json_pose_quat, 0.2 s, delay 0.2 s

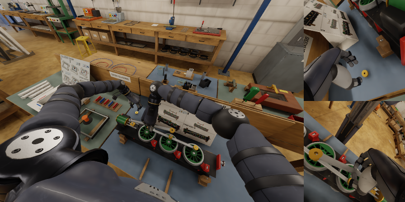R 368 155 200, 0 0 -100, -99 -13 0, 3, tips 16 33 107, 19 56 108, 6 45 63, -10 43 56, -22 42 51. L 516 383 75, 0 0 -100, -9 100 0, 38, tips 15 -20 124, 24 -73 126, 6 -74 125, -10 -40 66, -21 -39 59. Base. Camera 121 36 721, 60 30 -74, 45 -89 0
{"right": {"position": [0.368, 0.155, 0.200], "rotation": [0.001, -0.753, 0.658, 0.000], "gripper": 0.003, "thumb": [0.016, 0.033, 0.107], "index": [0.019, 0.056, 0.108], "middle": [0.006, 0.045, 0.063], "ring": [-0.010, 0.043, 0.056], "little": [-0.022, 0.042, 0.051]}, "left": {"position": [0.516, 0.383, 0.075], "rotation": [0.000, -0.046, 0.999, 0.002], "gripper": 0.038, "thumb": [0.015, -0.020, 0.124], "index": [0.024, -0.073, 0.126], "middle": [0.006, -0.074, 0.125], "ring": [-0.010, -0.040, 0.066], "little": [-0.021, -0.039, 0.059]}, "base": [0.000, 0.000, 0.000]}

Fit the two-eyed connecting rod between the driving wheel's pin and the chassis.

{"right": {"position": [0.367, 0.154, 0.191], "rotation": [-0.008, -0.738, 0.674, -0.012], "gripper": 0.000, "thumb": [0.017, 0.047, 0.098], "index": [0.022, 0.039, 0.095], "ring": [-0.010, 0.044, 0.056], "little": [-0.021, 0.041, 0.052]}, "left": {"position": [0.516, 0.383, 0.076], "middle": [0.006, -0.073, 0.125], "little": [-0.021, -0.039, 0.060]}}
